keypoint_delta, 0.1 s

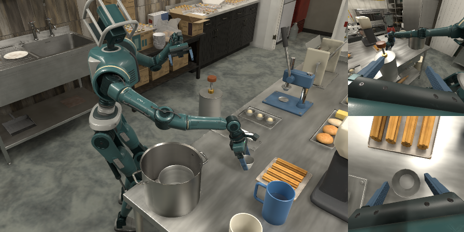R 333 890 993, 39 91 -13, -31 -1 -95, 94. L 40 599 1514, 13 32 -94, -97 23 -6, 110. Camera 925, 0 54 84, 100 1 0

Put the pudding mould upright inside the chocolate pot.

R501503499500501500499501500 L500500500
